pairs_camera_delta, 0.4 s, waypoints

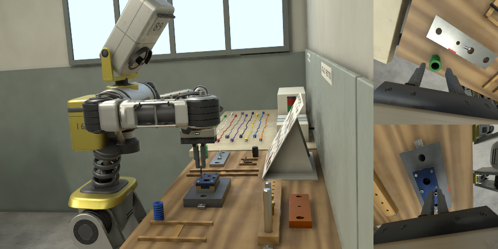R 45 130 1530, 8 98 16, -97 4 23, 9. L 73 68 2057, 7 98 16, 5 16 -99, 50. Base. Camera 485, -7 -98 -16

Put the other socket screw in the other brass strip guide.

R: position x=+0 y=+14 z=+3 rotation rx=+0.2 ry=+0.2 rz=+0.0 grip=-9 | base forward=+0 left=+0 turn_left=+0.0
